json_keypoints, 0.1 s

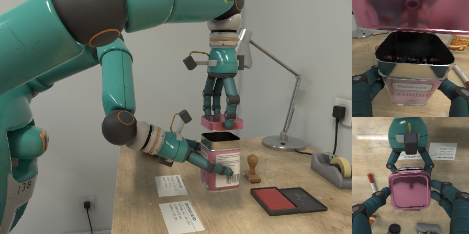R 589 -119 1103, -1 -1 -100, -7 100 -1, 75, tips 0 -46 145, 12 45 147, -12 45 147. L 587 -118 996, 91 7 -41, 8 -100 1, 67, tips 0 44 145, 12 -40 146, -12 -40 146. Camera 397 -701 1234, 15 97 -21, 99 -16 0
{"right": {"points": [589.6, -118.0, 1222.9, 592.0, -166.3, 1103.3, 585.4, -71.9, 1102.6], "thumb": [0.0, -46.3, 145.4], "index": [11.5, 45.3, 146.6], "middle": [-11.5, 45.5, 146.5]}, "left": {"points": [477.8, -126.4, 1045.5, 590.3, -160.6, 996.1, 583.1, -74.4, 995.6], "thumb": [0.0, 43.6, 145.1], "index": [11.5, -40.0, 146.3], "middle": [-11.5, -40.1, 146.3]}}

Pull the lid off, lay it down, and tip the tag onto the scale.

{"right": {"points": [589.3, -117.9, 1227.4, 591.4, -158.8, 1107.8, 585.7, -79.1, 1107.1], "thumb": [0.0, -3.8, 133.6], "index": [11.5, 9.4, 139.5], "middle": [-11.5, 9.6, 139.5]}, "left": {"points": [477.7, -126.5, 1047.8, 589.7, -153.5, 998.7, 583.7, -81.8, 998.1], "thumb": [0.0, 1.4, 131.4], "index": [11.5, -4.9, 137.4], "middle": [-11.5, -5.1, 137.4]}}
